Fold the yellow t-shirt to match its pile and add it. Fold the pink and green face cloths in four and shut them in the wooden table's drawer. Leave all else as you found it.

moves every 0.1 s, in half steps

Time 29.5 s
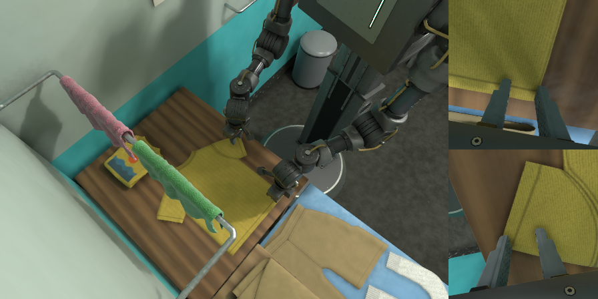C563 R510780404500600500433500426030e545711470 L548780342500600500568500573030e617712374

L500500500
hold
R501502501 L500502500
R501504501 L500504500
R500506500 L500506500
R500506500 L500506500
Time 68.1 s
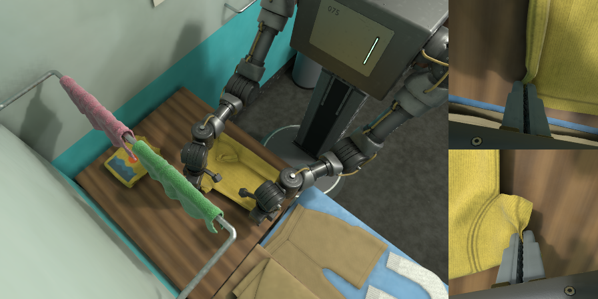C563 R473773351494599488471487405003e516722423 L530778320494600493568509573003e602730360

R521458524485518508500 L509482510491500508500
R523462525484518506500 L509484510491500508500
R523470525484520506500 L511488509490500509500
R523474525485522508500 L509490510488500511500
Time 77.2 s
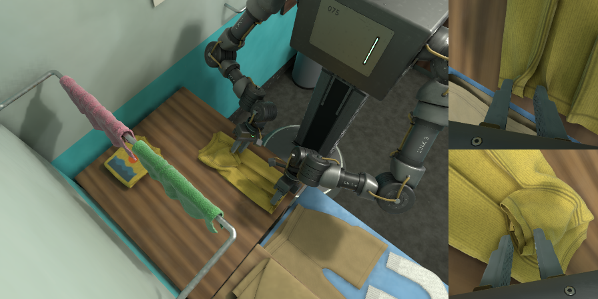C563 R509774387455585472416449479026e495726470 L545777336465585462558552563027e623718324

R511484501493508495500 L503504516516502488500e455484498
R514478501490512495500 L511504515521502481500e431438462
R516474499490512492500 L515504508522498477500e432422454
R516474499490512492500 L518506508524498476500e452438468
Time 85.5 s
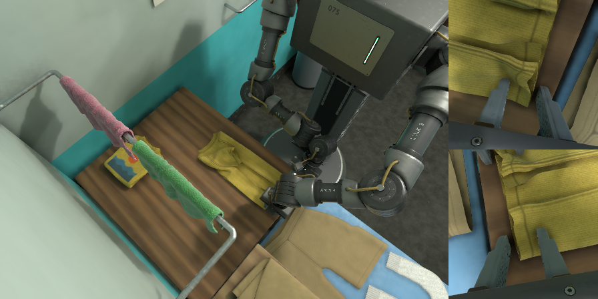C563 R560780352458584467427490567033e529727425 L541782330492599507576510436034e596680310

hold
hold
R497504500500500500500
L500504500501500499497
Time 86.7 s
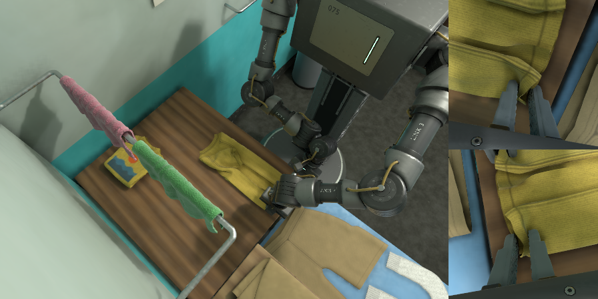C563 R560780352457584467427489568015e529727425 L541782330492599508576511436015e596681309

R499506499
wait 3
R499506499500500500493 L501506499499500499493
R499506499500500500493 L501506499499500499493
R499506499500500500493 L503506497499500499493
R499506499500500500495 L503506497500500500494
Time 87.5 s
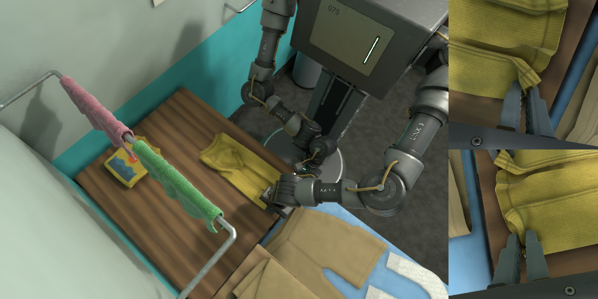C563 R560780352457584467427489568008e529727425 L541782330492599507576511436008e596681310

hold
hold
hold
hold
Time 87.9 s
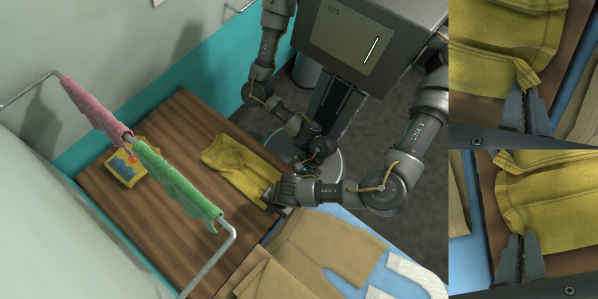C563 R560780352457584467427489568005e529727424 L541782330491599508576511436006e596681309

R499506499500498497490 L503508497499500499490
hold
L501506499
hold
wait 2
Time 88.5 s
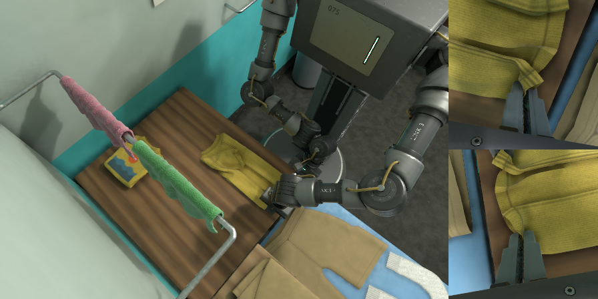C563 R560780352458584467427490567004e529727425 L541782330492599507576511436004e596681309

R499500501500500500500 L500498500
R497492503499500501500 L499490501
R494484503 L496482504
R491476505500500503500 L493476507500498497500
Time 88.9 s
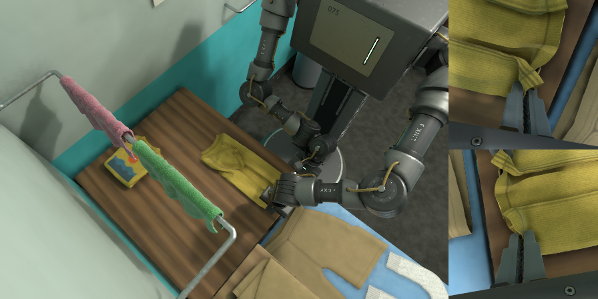C563 R560779352457584466427490567004e528727425 L540780330492599507576511436004e596679309

R488470511 L488470511500498500500
R484468515499500501500 L484468515
R478466520497500503500 L479466519501500504500
R473462524 L473462524
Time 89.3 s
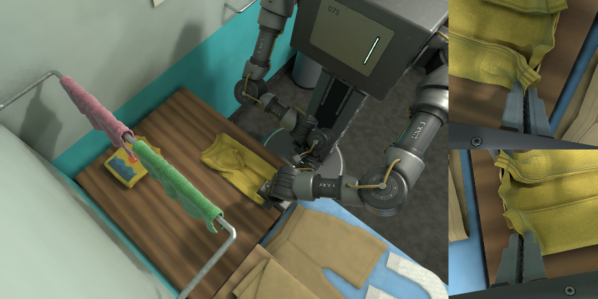C563 R556772356456583465427489567004e522725425 L537773333491599507577512437004e594676309

R470460524 L470460527503500503500
R469460528499500501500 L469460528503500503500
R467460529498500504500 L467460529503500506500
R466460528498500504500 L466460531502500509500
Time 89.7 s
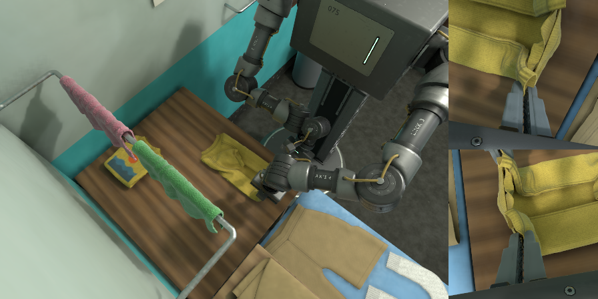C563 R550763361455582464427489567004e513723428 L531764339488599509576515437004e590672310

R464460529498500504500 L463460531502500509500
R463460531498500504500 L463460531504500507500
R464464532498500504500 L464464532504498507500
R464470532497500503500 L464470532504498507500
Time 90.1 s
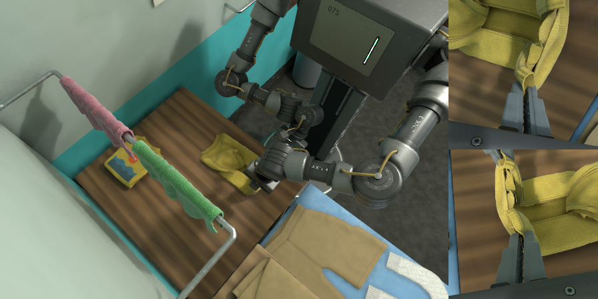C563 R542755368453580463427488567004e504720431 L523756346482598511576521438004e587669312

R467478529 L467478529501500507500
R469484528500500503500 L467482527501500507500
R469486525 L467484527503500506500
R469486525 L470486524503500506500
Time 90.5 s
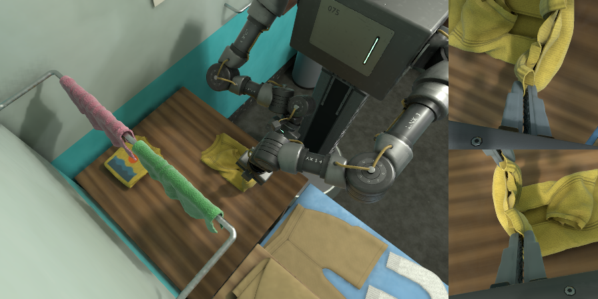C563 R535751374452579462427488567004e497718436 L516752352478597512575525438004e583668315

R470488524 L472490525503500506500
R472490525499500501500 L472492525503498506500
R473494524 L473494524501498507500
R476496521 L475494523501500507500
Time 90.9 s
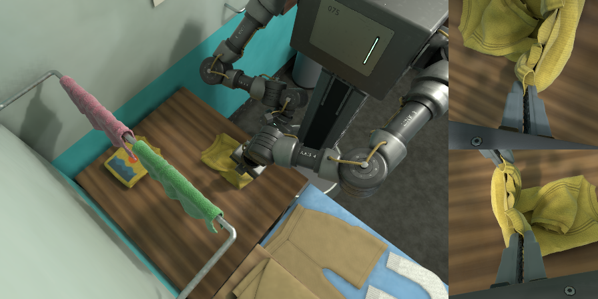C563 R529748379452578461427488567004e491716442 L510750357474595514574529439004e579668318

R485498513501502501500e485492508 L485498513
L496500504501500501500
hold
hold
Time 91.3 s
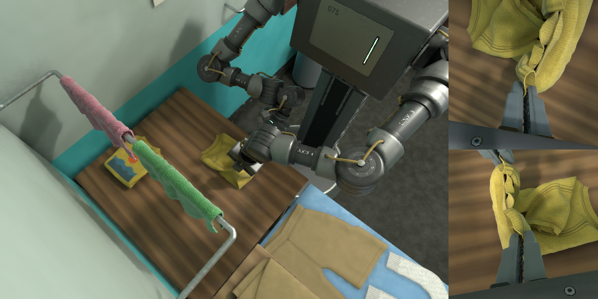C563 R527748381451578462428487568004e490715443 L508750359472595514573531439004e579668319

hold
hold
R487504512503500503500 L487502512501500501500
R475508523507500505500 L475506523503498506500
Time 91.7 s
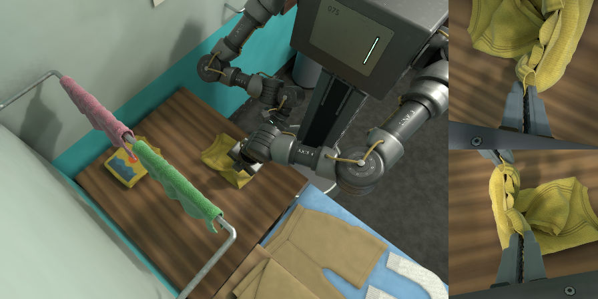C563 R526748382450578463428486568004e489715444 L507750359471595515573531440004e578669320

R467510527508500503500 L469508528502498509500
R469512528508500503500 L469510528502498509500e485508519
R469514528508500506500 L469514528502500509500
R470516527508500506500 L469514525504500507500
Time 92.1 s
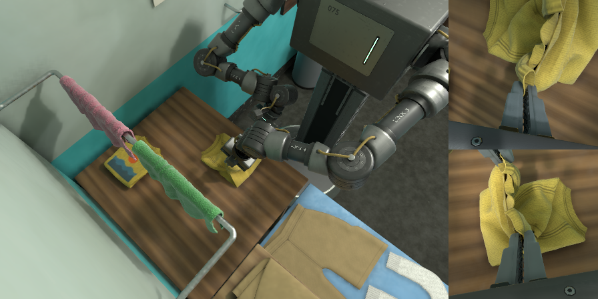C563 R520751388448579468428480567004e486714450 L500752366466593516572537441004e575671324

R470518524510500505500 L470516527504498507500
R470518527508500503500 L470518527502498509500
R470520527508500503500 L470520527502498509500
R470524527510502505500 L470522527504500507500
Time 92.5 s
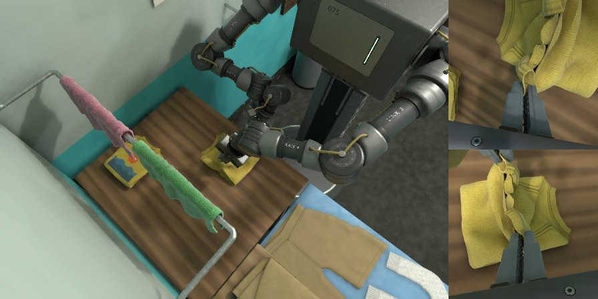C563 R513755393445579472429474565004e483714457 L494756371461590518570542443004e572675329

R470526527510502505500 L472526525503500506500
R472528525510502505500 L470528524501498507500
R472532525510502505500 L470532524501498507500
R473532524510500505500 L473530524503498506500
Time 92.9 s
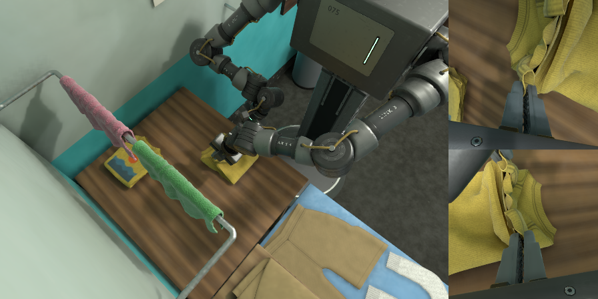C563 R507761399442579479431467564004e482714463 L488762377457588519569546444004e570680336

R482520516507500502500 L484520515
Re496498501 L494506505500500503500
R501500499
L501498499501500501500
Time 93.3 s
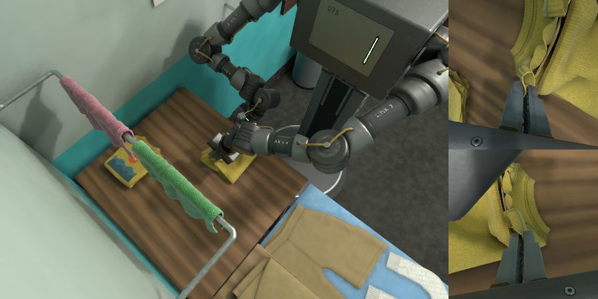C563 R505764401442579481431464563004e481713464 L485765379455587519568547444004e569683339

L501500499
hold
hold
hold
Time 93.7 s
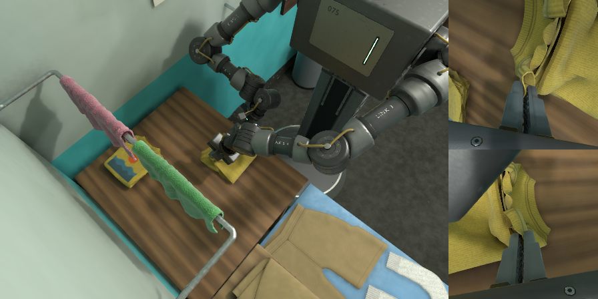C563 R505764401442579481431464563004e481713464 L486765379455587520568548444004e569683339

R497510503 L497510503
R493520507 L493520507
R491524508501502499500 L491524508
R492524510 L491522508
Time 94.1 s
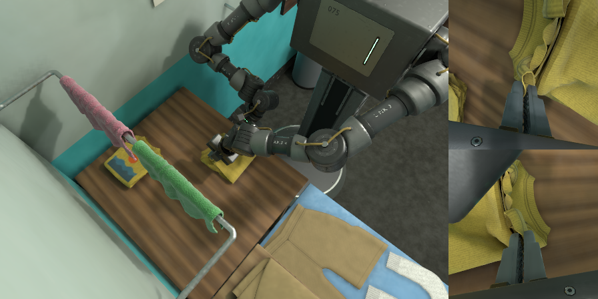C563 R504767402442579482431464563004e481714466 L484768380455587520568548444004e568685342

R494524508501502499500 L494520505
R494522505501500499500 L496520504
R496520504500500497500 L496520504
R496520504 L497520503
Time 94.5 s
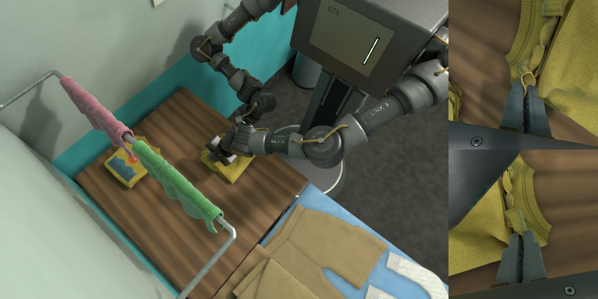C563 R502772403443580483431465564004e482715468 L483773381455587520568548444004e567687346

R497520503500500497500 L497518503
R499518501500500497500 L497516503
R499510501 L499510501
R500504500
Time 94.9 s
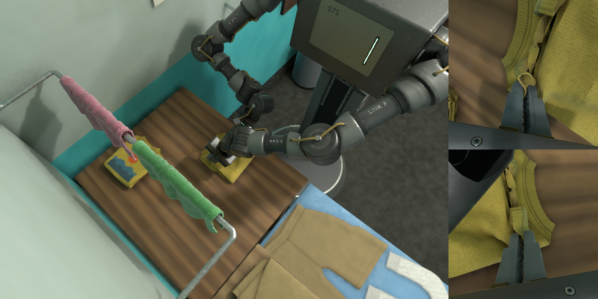C563 R502776404444581483431466564004e483715470 L483776381455587520568548444004e567689348

hold
hold
R497498503501500501520 L496498501500500500520
R493496507 L493496504
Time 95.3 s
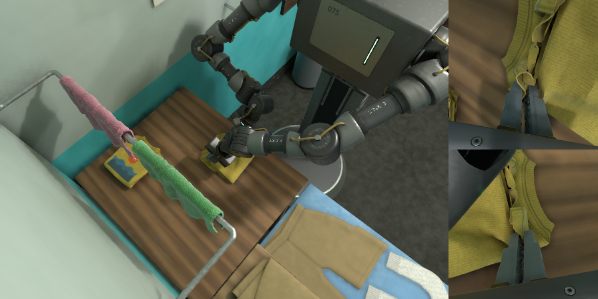C563 R501776404444581483431465563004e483715470 L482776381455587520568548444012e567689349

R490498509501502501500 L491496508501500501500
R491498511501502501500 L490498509
R489498512505500503500 L488498511503500503500
R487498512505500506500 L488498511503500506500
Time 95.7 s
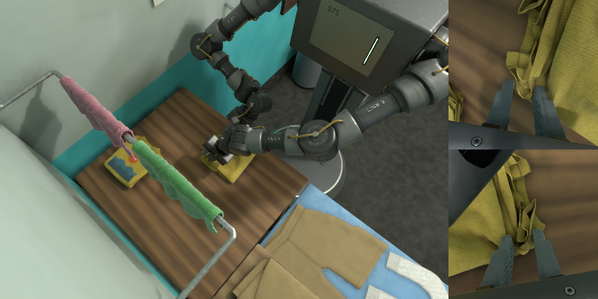C563 R499775406442580486432463563024e482715471 L480775383454586521567550445024e566689351

R487500512507500507500 L488498511504498507500
R487500512507500507500 L487500512504498507500
R485500513507500507500 L487500512504500507500
R485498513507500507500 L486500515504500507500
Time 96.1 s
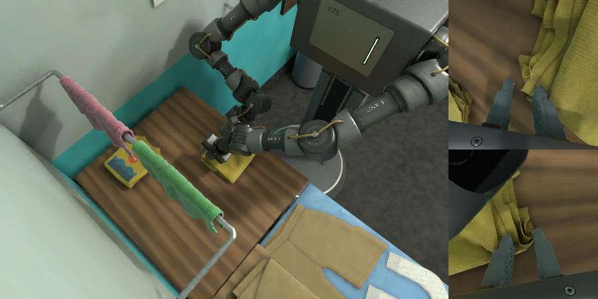C563 R496775409438578489434456561024e481713471 L477775386449583523565555447024e566691352

R491498508
hold
R500500500 L500498500
hold
R500498500500500500516 L499498501501500501500
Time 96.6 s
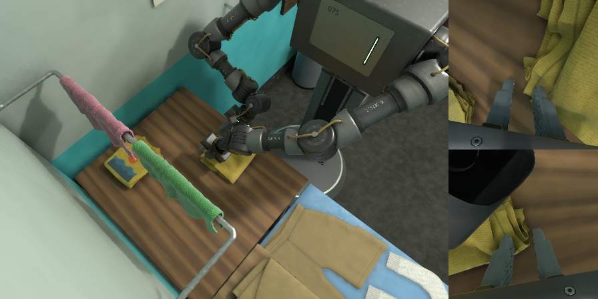C563 R495775410437577490435455561024e480713471 L476775387448582524564556448024e566691353

R499488501 L497490503503500503500
R496476504 L495482507504498504500
R497470503501500501500 L494476505504498507500
R498472504 L496476504504498507500
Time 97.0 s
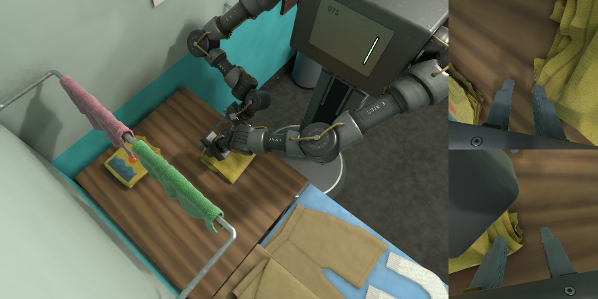C563 R495770410437577490435454560040e479712472 L475771388445579525562560450024e567691350

R499474501501500501500 L499474501503498506500
R500478500 L500474500503498506500
R503482497500500497500 L503472495505492509500
R503484495500502494500 L508468488507486510500
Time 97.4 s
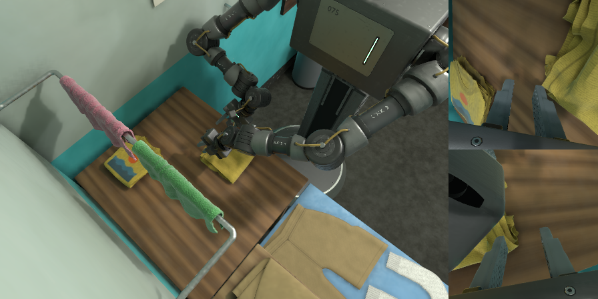C563 R495766410438578491434455560040e479711473 L475765387439576525561564454024e570691345

R508484490499502493500 L518466475505484509500
R514484485499502493500 L526464466507484507500e537496442
R514486479499502493500 L533464456507484507500
R515486475499502493500 L541464450507484507500
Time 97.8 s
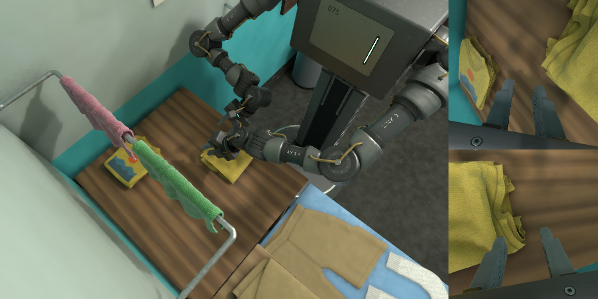C563 R497763407442581491433459562040e481713472 L481758380432571520562570465024e577691333

R517488474499502493500 L547462444507484510500
R518488473499502493500 L548462443507484510500
R518490473499502493500e513512472 L551464440507484507500
R518492473499502493500 L550464442507484507500
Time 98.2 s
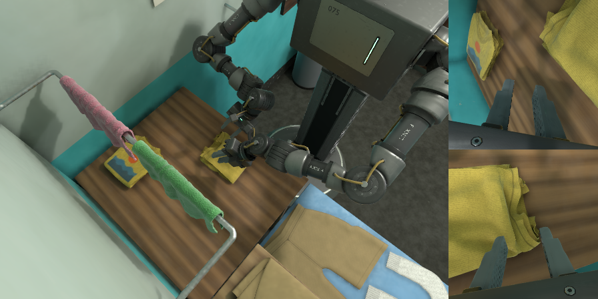C563 R501760401447584491432463563040e484717468 L492750367426566515562575476024e591691319

R516496473499502493500 L548464443508484509500
R517498474499502493500 L547468447507484510500e565494455
R515498475499502493500 L545470449505486512500e566496460
R514500477500502492500 L542470451504490513500
